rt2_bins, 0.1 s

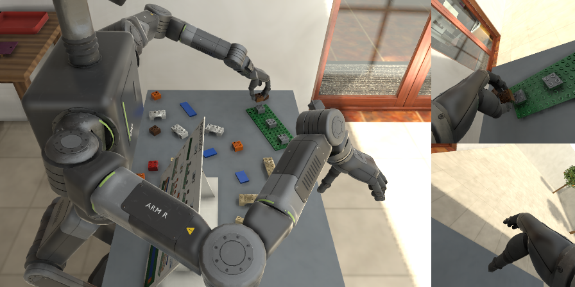R 568 -146 1047, 0 0 -100, 100 0 0, 96, tips 15 -12 123, 21 106 124, 4 106 125, -13 107 122, -28 104 102. L 449 513 830, 1 0 -100, -91 -42 -1, 26, tips 16 -25 124, 24 -65 125, 6 -66 125, -10 -43 56, -22 -42 51. Base. Camera 258 -676 1688, 1 73 -69, 100 -1 0

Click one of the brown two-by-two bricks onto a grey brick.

0 128 128 128 128 128 128 0 128 128 128 128 128 128 128 128 128 128 128 128 128 128 128 130 125 123 128 129 125 227 128 128 128 128 128 128 128 128 128 128 128 128 128 128 128 128 128 128
